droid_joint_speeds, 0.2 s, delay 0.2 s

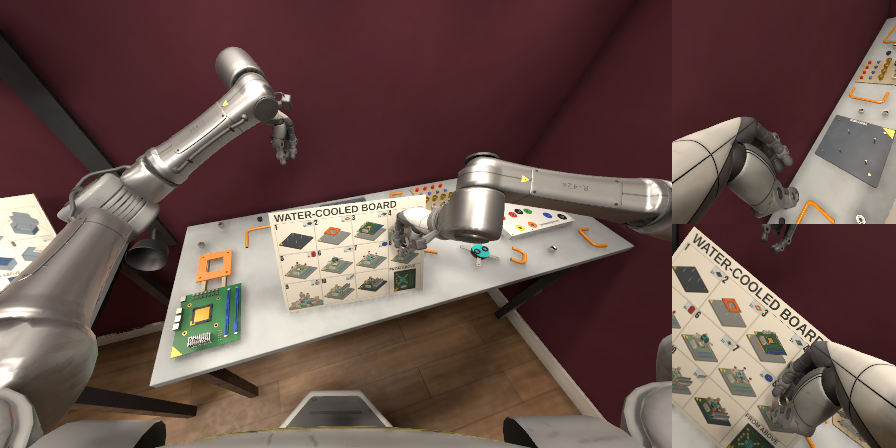R joints 60 71 -59 132 -126 69 -118, 488 -178 993, 0 1 -100, 96 29 0, 12, tips 16 35 134, 26 60 135, 7 64 135, -11 47 60. L joints 66 40 -40 99 58 -94 47, 716 137 1114, -16 -2 -99, -97 21 15, 29, tips 15 -28 134, 26 -73 136, 7 -73 136, -11 -43 71. Torso joints 760. Base. Camera 136 -2 1458, 68 0 -73, -1 -100 0

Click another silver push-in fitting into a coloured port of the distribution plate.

[-0.31, 0.46, 0.01, -0.16, -0.05, -0.35, 0.04, 1.00, 0.000, 0.009, -0.006, 0.000, 0.000, 0.000, 0.000, 0.000, 0.000, 0.000, 0.000, 0.000, 0.00, 0.00, 0.00, 0.00, 0.00, 0.00, 0.00, 0.72, 0.000, 0.000, 0.000, 0.000, 0.000, 0.000, 0.000, 0.000, 0.000, 0.000, 0.000, 0.000, 0.000, 0.000, 0.000, 0.00]
